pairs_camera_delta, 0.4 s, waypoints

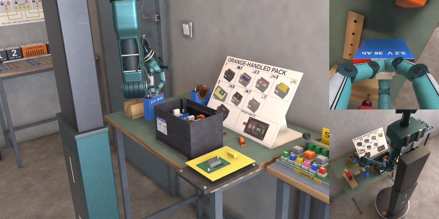R -44 -75 1563, 6 94 35, -94 17 -31, 6, tips 0 -6 151, 5 3 151, -18 11 152. Base. Camera 630, -7 -93 -35

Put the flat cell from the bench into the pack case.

position x=+89 y=-56 z=-22 rotation rx=+0.2 ry=+0.3 rz=-0.1 grip=+29 thumb thumb_x=+0 thumb_y=+27 thumb_z=-20 index index_x=-34 index_y=-20 index_z=-35 middle middle_x=+38 middle_y=-22 middle_z=-30
